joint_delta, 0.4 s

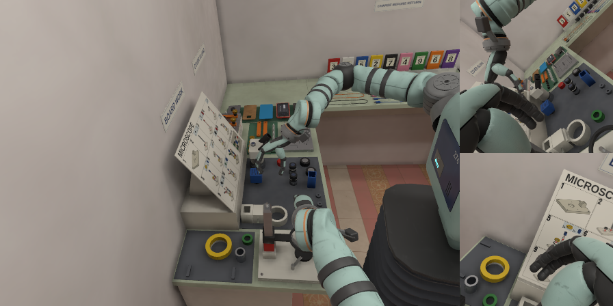R joints 77 51 -66 112 75 -73 110, 504 -32 1081, -2 41 -91, 100 4 0, 47, tips 13 9 104, 18 69 105, 3 69 106. L joints 54 77 -50 127 111 -45 -4, 392 127 1080, 9 -26 -96, -31 91 -27, 40, tips 13 -13 104, 17 -66 106, 4 -66 105. Torso joints 315. Base. Camera 364 610 1681, 30 -73 -62, -95 -29 -12

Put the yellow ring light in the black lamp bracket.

R499503535518517461508499t500499501i500500500m500501500 L486506548518503474527499t500500501i500500500m500500500 T477 B500500500
